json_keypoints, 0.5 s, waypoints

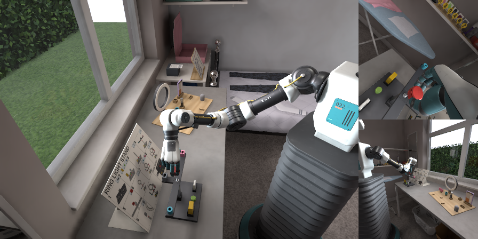R 559 -386 227, 2 2 -100, 64 76 3, 25, tips 18 29 125, 21 70 127, 2 68 127, -10 40 66, -21 39 59. Base. Camera 926 125 1002, -48 -61 -63, -76 64 -4
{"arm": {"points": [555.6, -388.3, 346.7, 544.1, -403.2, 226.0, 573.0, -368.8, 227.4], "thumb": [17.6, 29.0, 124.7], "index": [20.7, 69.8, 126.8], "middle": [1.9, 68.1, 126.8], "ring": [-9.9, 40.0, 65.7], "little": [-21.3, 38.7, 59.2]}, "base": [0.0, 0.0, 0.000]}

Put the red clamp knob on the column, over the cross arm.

{"arm": {"points": [559.0, -384.5, 327.6, 553.2, -393.7, 207.1, 571.3, -369.1, 208.2], "thumb": [18.6, 54.7, 115.5], "index": [20.7, 58.3, 124.3], "middle": [3.3, 56.3, 122.6], "ring": [-10.0, 40.0, 65.7], "little": [-20.6, 38.8, 58.7]}, "base": [0.0, -0.4, 0.000]}
